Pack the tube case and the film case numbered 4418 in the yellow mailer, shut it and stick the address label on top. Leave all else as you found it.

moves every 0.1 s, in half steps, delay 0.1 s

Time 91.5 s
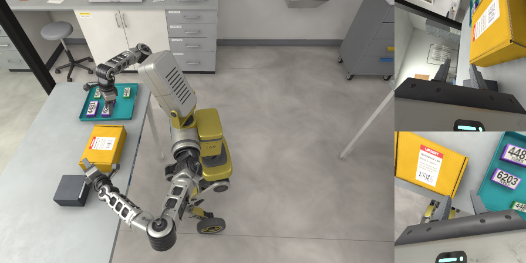C551 R388720461481597488447500585045e425686531 L378727390435518574519598492045e470700308

done
